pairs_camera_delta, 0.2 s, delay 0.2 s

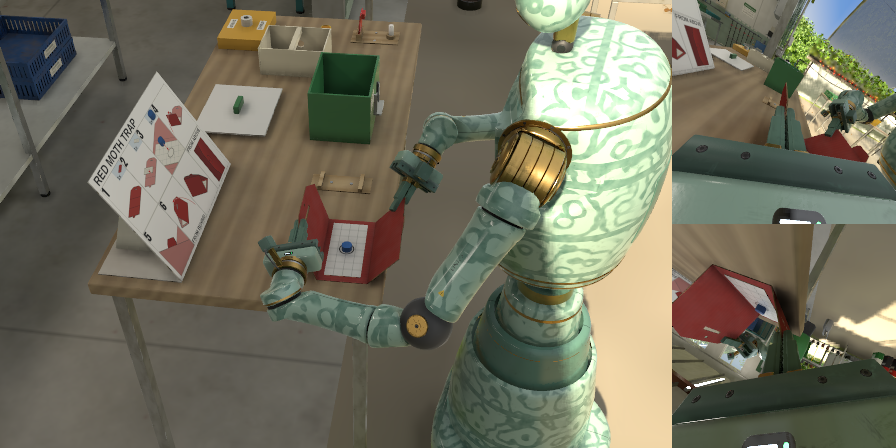R 138 -37 1747, -49 86 -15, 80 52 31, 1. L -74 5 1621, 12 -67 73, 94 -15 -29, 2. Base. Camera 1201, -2 -74 -67

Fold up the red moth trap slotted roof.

R: position x=-21 y=-2 z=+1 rotation rx=-2.1 ry=+11.2 rz=-12.7 grip=-1 | L: position x=+13 y=+0 z=+1 rotation rx=+0.1 ry=-4.7 rz=+4.5 grip=-2 | base forward=+0 left=+0 turn_left=+0.0
